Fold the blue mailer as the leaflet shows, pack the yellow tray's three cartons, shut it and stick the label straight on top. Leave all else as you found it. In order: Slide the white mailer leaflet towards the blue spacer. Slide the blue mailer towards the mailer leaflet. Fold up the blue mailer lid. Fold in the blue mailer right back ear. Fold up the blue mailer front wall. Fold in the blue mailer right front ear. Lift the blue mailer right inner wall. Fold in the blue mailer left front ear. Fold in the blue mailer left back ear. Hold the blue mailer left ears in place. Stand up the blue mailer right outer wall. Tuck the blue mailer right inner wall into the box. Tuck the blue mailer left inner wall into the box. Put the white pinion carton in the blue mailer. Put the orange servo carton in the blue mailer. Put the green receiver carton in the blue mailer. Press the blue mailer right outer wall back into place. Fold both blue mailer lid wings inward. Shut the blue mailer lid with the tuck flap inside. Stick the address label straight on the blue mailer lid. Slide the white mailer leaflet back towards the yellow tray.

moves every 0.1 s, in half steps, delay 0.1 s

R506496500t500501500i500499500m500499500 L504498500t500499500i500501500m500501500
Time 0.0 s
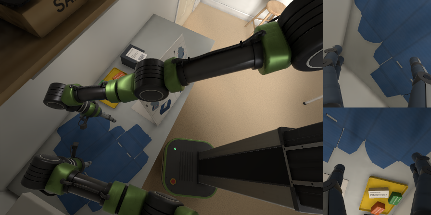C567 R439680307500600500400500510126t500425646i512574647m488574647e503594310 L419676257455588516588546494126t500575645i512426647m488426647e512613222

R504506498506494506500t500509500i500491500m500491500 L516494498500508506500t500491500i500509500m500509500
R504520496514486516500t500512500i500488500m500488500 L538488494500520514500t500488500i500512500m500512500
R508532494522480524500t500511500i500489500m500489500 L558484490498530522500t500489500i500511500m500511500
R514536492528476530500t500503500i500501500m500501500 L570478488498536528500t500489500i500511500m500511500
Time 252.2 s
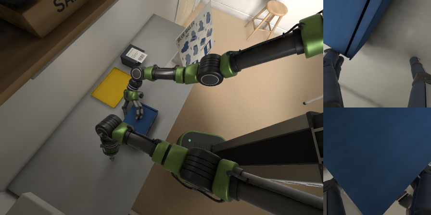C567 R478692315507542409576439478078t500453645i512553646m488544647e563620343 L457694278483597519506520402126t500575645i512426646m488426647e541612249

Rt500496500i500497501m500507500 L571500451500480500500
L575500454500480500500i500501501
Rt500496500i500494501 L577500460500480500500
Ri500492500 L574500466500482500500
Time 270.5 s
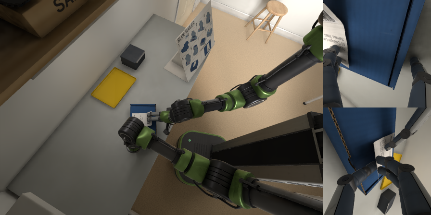C567 R503682310426566514433426498000t500493645i512505647m488506646e614639328 L485693288498592538504538408126t500575645i512423645m488422645e561628242

R500500502 Li500513505m500515506
Li500514505m500516506
hold
R500498502t500505498i500494497m500496498 Li500514505m500517506
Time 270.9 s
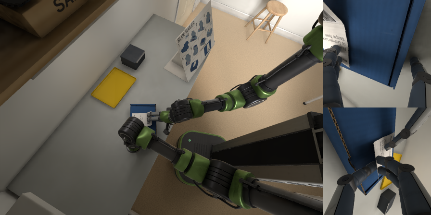C567 R503682310426566514433426498000t500493645i512505647m488506646e614639328 L485692288498592539504539408126t500575645i512424646m488423646e561628242

R498496500t500501500i500499500m500499500 Li500515505
R496494500t500498500i500502500m500502500 Lm500517505
R494492500t500497500i500503500m500503500 Lm500518505
R494492500t500496500i500504500m500504500 Li500515505
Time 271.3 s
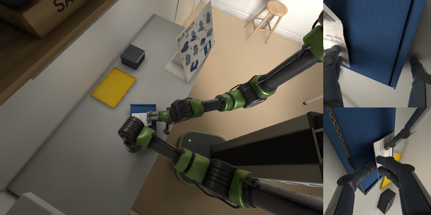C567 R502681310426566514433426498000t500492645i512506647m488508646e613639328 L485692289498592539504539408126t500575645i512425646m488424646e561628242

R494492500t500491500i500510500m500508500
R494494500t500481500i500517500m500516501 Li500515505m500518506
R494494500t500472499i500521500m500523501
R494494500t500468498i500523500m500524501
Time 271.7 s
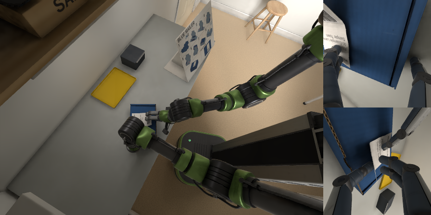C567 R501680310426566514433426498015t500483645i512514647m488515646e613639328 L485692289498592539504539408126t500575645i512425646m488425646e561628242

R494492498t500472497m500516500 Li500516505
R500494498t500477497i500510499 Lm500519506
R502496500t500480498
R502498500t500482499 Li500516505
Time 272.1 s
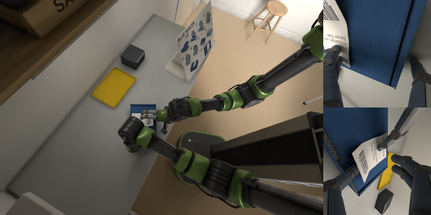C567 R499678310425565514434425498059t500461643i512536647m488537647e611639327 L485692289498592539503539408126t500575645i512425646m488425646e561628242

R502498500i500501500 Lm500519506
R502498500t500486500 Li500516505
R500500500t500488501 Lm500520506
R500498500t500490501
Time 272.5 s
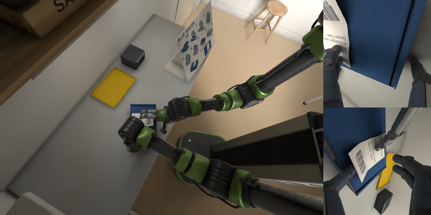C567 R499677310426565514434425498066t500455643i512538646m488538647e610639327 L485692289498592539503539408126t500575645i512425646m488425646e561628242

R498498500t500493501
R496498500t500495501 Li500517505
R496498500t500497501
R498498500t500500502 Lm500520506
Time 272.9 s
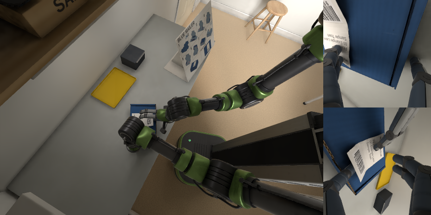C567 R498676310426566514433426498069t500452644i512538646m488538647e609639327 L485692289498592539504539408126t500575645i512426646m488425646e561628242

R506500500t500502502
R514500501t500504501 Lm500520506
R520500501t500505501
R524500500t500505500
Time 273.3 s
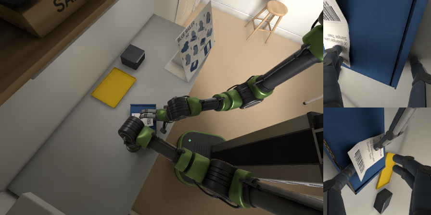C567 R499676310426566514433426498068t500453646i512538646m488538647e610639327 L485692289498592539504539408126t500575645i512426646m488425646e561628242

R528498502t500505499 Lm500521506
R522498500
Rt500503499
R506502500
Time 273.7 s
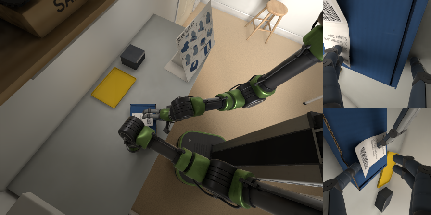C567 R503676311426566514433426498061t500459646i512538646m488538647e613639328 L485692289497592539504539408126t500575645i512426647m488426646e561628242

hold
hold
Li500516505
hold
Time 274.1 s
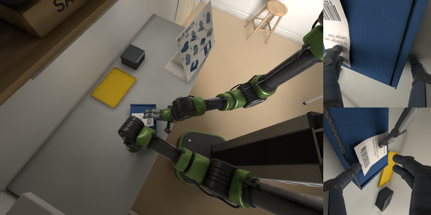C567 R503676311426566514433426498060t500461646i512538646m488538647e614639328 L485692289498592539504539408126t500575645i512426647m488426646e561628242

hold
hold
R500500498
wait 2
R520500505
R541500511 L506516494i500515505
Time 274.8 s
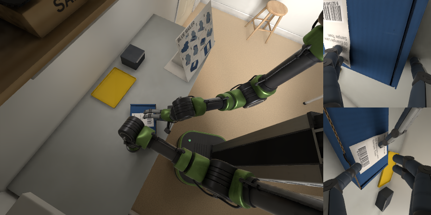C567 R503676310426566514433426498060t500461646i512538646m488538647e614639328 L485692289498592539504539408126t500575645i512426647m488426646e561628242

R563500515502500500500 L508504493
R573500515502498502500 L510490493
R581502510506496504500 L512478495m500520506
R587504504511494507500 L518474495
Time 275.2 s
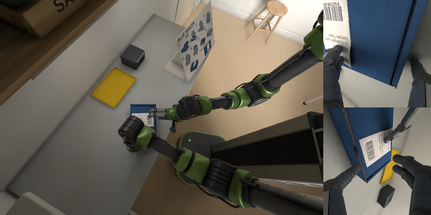C567 R511676312426566514433426497060t500461646i512538646m488538647e621639331 L485691289498592538504538408126t500575645i512428648m488428647e561628242

R590506497515492509500 L528480496i500508502
R594506495515490509500 L540490497i500503501m500508502
R594508495515490509500 L538506499496502500500i500493498m500501501
R594508495515490509500 L528520500498502500500i500488496m500496499
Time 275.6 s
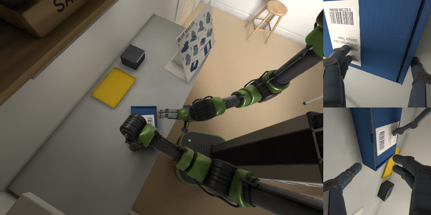C567 R524677313423562515436424490060t500461646i512538646m488538647e634638337 L488688288498594535505535406118t500575645i512439651m488442652e563629242

R594508495517490511500 L516528501i500488496m500493498
R592508495517490511500 L510532499m500493498
R592510495517490509500 L506520500m500494498
R592510497515490509500 L504502500m500497499
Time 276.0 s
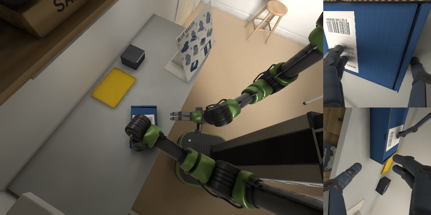C567 R538678312419557516441422480060t500461646i512538646m488538647e645634347 L491691288498594535504535407126t500575645i512428647m488431649e566630241

R592510497515490509500 L506486502
R594508497515490509500 L510476503
R594508497515490509500 L524476502m500501500
R594506495515490509500 L536486501m500499500
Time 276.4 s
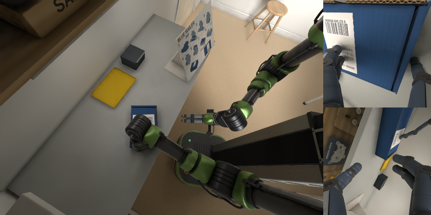C567 R554680311415551516447421470060t500461646i512538646m488538647e645628365 L492689289498594535504535406126t500575645i512426647m488427647e567631241

R594508495515490509500 L536504499m500498499
R588508493515490509500 L526522498
R564506495 L514530499
R536502497506496504500 L506528500
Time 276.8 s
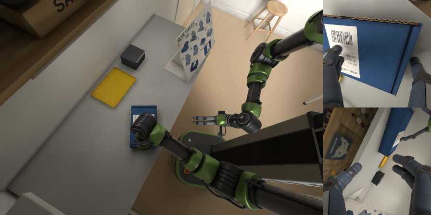C567 R566680311413546515452421462060t500461646i512538646m488538647e634626375 L496689289498594534504534406126t500575645i512426647m488426647e570632240

R516500499 L504512498
L504496498
R504500498502500500500 L506484500m500503501
L510474499i500503501
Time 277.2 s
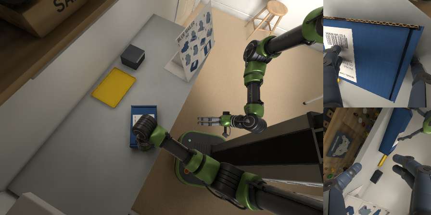C567 R571681310412544515454421459060t500461646i512538646m488538647e627626378 L497691289498594535504535406126t500575645i512424646m488424646e570632240

L524476500
R502500498 L536486499i500501500
L536504499m500499500
L528520500i500499500
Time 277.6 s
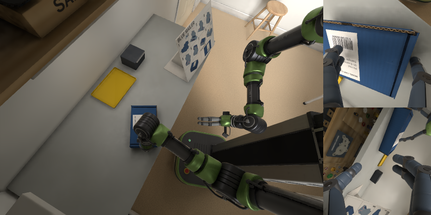C567 R571681310412544515454422458060t500461646i512538646m488538647e627626377 L500689289499594534504534406126t500575645i512427647m488427646e572633239

L516528499
L506528500
L502512498m500501500
L502496498
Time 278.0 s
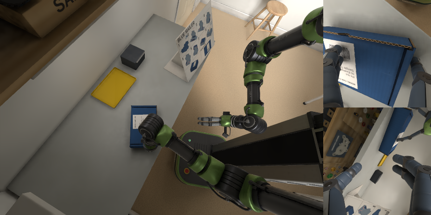C567 R571681310412544515454422458060t500461646i512538646m488538647e627626377 L503692289498594534504534406126t500575645i512425646m488424646e575634238

L506482500m500503501
L508474499i500503501m500503502
L508476499
Li500501500m500501500
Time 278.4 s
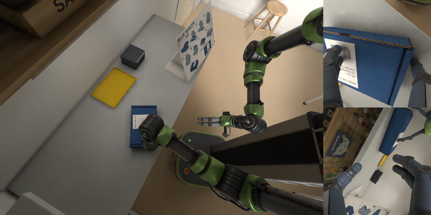C567 R571681310412544515454422458060t500461646i512538646m488538647e627626377 L503690289499594534504534406126t500575645i512426647m488426647e575634238

L504492498
Lm500499500
Li500499500m500499500
hold
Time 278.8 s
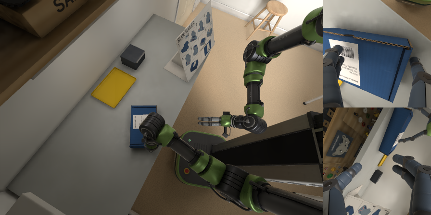C567 R571681310412544515454422458060t500461646i512538646m488538647e627626377 L504688289499594534504534406126t500575645i512426647m488426647e575634238

hold
hold
hold
R504498498
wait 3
L486498475
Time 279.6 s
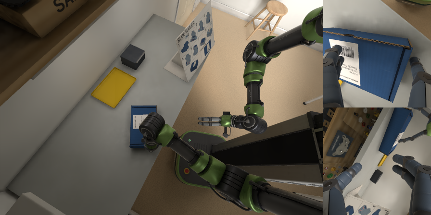C567 R571681310412544515454422458060t500461646i512538646m488538647e627626377 L504688289499594534504534406126t500575645i512426647m488426647e575634238

L470496452
L455496431500498500500
L450496423
L452500425
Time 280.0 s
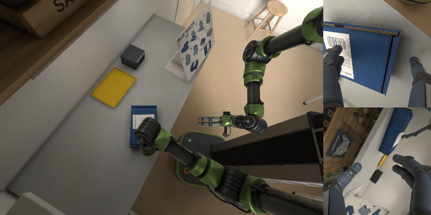C567 R571681310412544515454422458060t500461646i512538646m488538647e627626377 L499688282499594534504534406126t500575645i512426647m488426647e574634237

L459504435
L473518454
L484530471
L480528473500504500500
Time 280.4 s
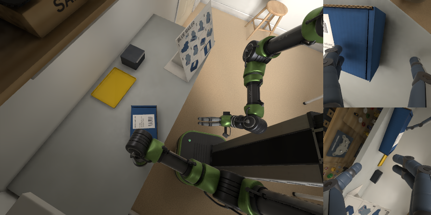C567 R571681310412544515454422458060t500461646i512538646m488538647e627626377 L493690273499594534504534406126t500575645i512426647m488426647e571634234

L469518462500508500500
L456508451500512500500
L450506444498514500500i500503501
L448502442498514500500i500505501m500506502
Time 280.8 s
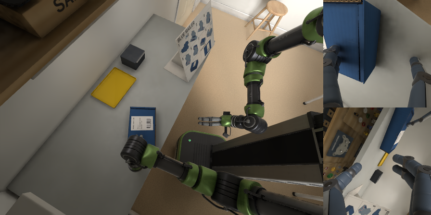C567 R571681310412544515454422458060t500461646i512538646m488538647e627626377 L488692268500594535500535406126t500575645i512422645m488422645e569633233

L447502440498514502500i500506502m500507503
L447502440498514500500i500507502m500508503
L447502440496514500500i500507503m500508503
L447502440496514500500i500507503m500509503
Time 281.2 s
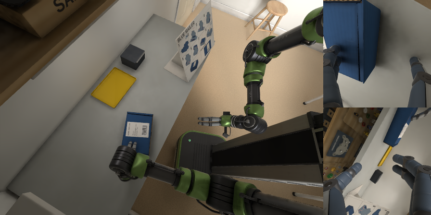C567 R571681310412544515454422458060t500461646i512538646m488538647e627626377 L479692258503593536492536407126t500575645i512424645m488423645e562630232

L447502440496514500500i500507503m500509504
L449504440496514500500i500507503m500509504
L450504444496514500500i500508503m500510504
L465504456
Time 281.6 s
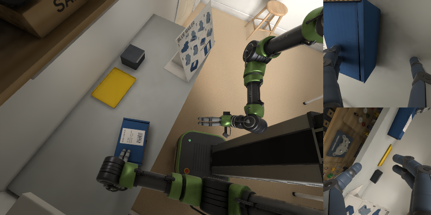C567 R571681310412544515454422458060t500461646i512538646m488538647e627626377 L472692251506593535485536408126t500575645i512424646m488423645e556628230

L480504473i500509503m500511504
L493504486496502502500m500511504
Li500509503m500511504
Lm500511504
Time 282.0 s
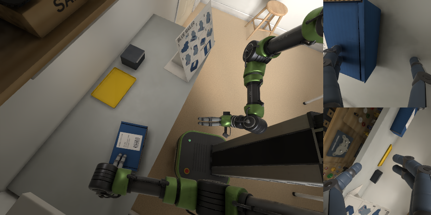C567 R571681310412544515454422458060t500461646i512538646m488538647e627626377 L468692247507593535482536408126t500575645i512425646m488424646e552626229

Lm500512504
L504500498t500496500i500510502m500511502
L502468498t500488500i500514501m500515501
L504432502t500488500
L516408525t500489500i500512500m500512500
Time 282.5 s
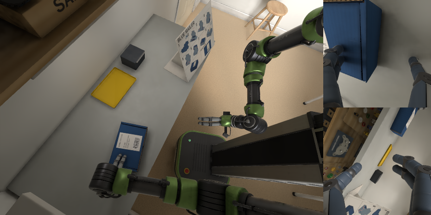C567 R571681310412544515454422458060t500461646i512538646m488538647e627626377 L468690246506594534482535408117t500568646i512434647m488434647e553626229

L530402556t500489499i500510499m500511499
L548412585t500489500i500510500m500511500
L558426606502504500500t500489500i500511500m500512500
L563444620510514503500t500488500i500512500m500512500
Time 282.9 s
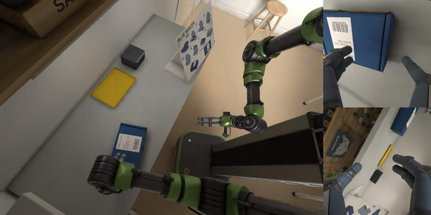C567 R571681310412544515454422458060t500461646i512538646m488538647e627626377 L472676255506594533482534408090t500554646i512447647m488448647e556627233

L568462627519524507500t500488500i500511500m500512500
L570476631523534508500t500489500i500512500m500512500
L572484633527538510500t500488500i500512500m500512500
L570486633527540512500t500488500i500512500m500512500
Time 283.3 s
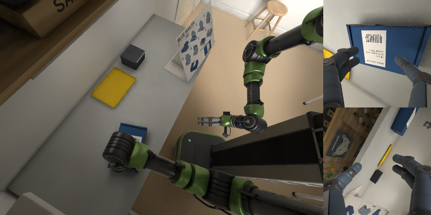C567 R571681310412544515454422458060t500461646i512538646m488538647e627626377 L481670272507592539472539412066t500542646i512459647m488460647e561629236

L572488633529540512500t500488500i500512500m500512500
L570488633529540512500t500497500i500502500m500502500
L570490633529540512500t500489497i500509498m500508498
L570488633529540512500t500497500i500502500m500501500
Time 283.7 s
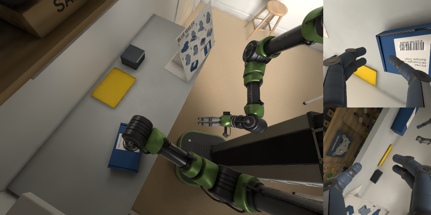C567 R571681310412544515454422458060t500461646i512538646m488538647e627626377 L493668296511585551449549429042t500530646i512471647m488472647e569632239

L570490633529540514500t500489497i500509498m500509498
L570488633527538514500t500500501i500502501m500501501
L570488633527538514500t500494499i500505499m500505499
L570488633527538512500t500503502i500499501m500499501
